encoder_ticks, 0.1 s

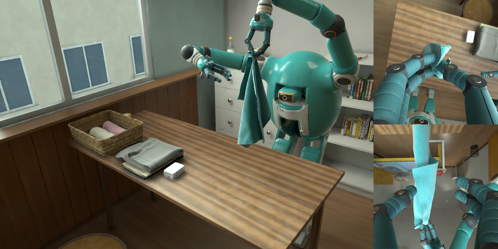R joints 100 88 -62 92 159 -71 -156, 489 -181 1179, -1 90 -44, -100 -2 -2, 60, tips 0 -39 145, 12 38 147, -12 38 147. L joints 156 34 -92 49 -65 101 -33, 542 12 1321, 38 0 -93, 15 -99 6, 0, tips 0 9 145, 12 -8 147, -12 -7 147. Torso joints 434. Base. Camera 1623 623 1557, -67 -62 -40, -66 75 -6
3184,3052,1340,3094,3856,1244,269,60,0,-39,145,12,38,147,-12,38,147,3824,2438,999,2603,1309,3194,1676,0,0,9,145,12,-8,147,-12,-7,147,434,0,0,2048

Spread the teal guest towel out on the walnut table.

3184,3051,1339,3094,3856,1244,269,60,0,-39,145,12,39,147,-12,38,147,3823,2437,999,2602,1309,3194,1677,0,0,-4,140,12,3,143,-12,3,142,434,0,0,2048
